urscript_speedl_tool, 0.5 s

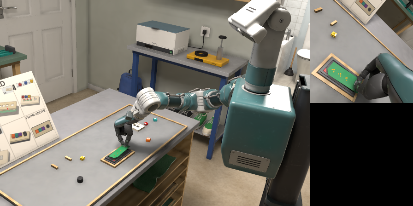R -62 702 1078, 9 99 -6, -87 11 48, 0, tips 15 39 124, 16 55 126, 6 44 67, -9 41 59, -21 40 54. Base. Camera 762, 4 43 90, 100 -8 0

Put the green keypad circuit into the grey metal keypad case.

speedl(in_tool([0.005, 0.001, 0.012, -0.02, 0.02, -0.05]), a=5)
rq_move(255)
set_thumb([0.000, 0.000, 0.000])
set_index([0.000, 0.000, 0.000])
set_middle([0.000, 0.000, 0.000])
set_ring([0.000, 0.000, 0.000])
set_little([0.000, 0.000, 0.000])
set_base([0.000, 0.000, 0.000])
